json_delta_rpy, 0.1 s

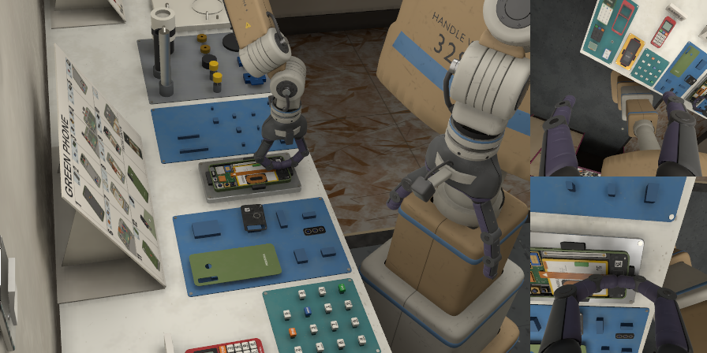R 135 -357 18, -2 1 -100, -87 49 2, 0, tips 0 -8 129, 0 5 130. L 386 137 417, 0 0 -100, 0 -100 0, 126, tips 0 75 146, 0 -74 147. Base. Camera 1002 404 1096, -53 -49 -69, -72 69 6

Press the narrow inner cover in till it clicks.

{"right": {"position": {"x": 0.0, "y": 0.2, "z": -2.2}, "thumb": {"thumb_x": 0.0, "thumb_y": 8.2, "thumb_z": -7.1}, "index": {"index_x": 0.0, "index_y": -11.1, "index_z": -12.6}}}
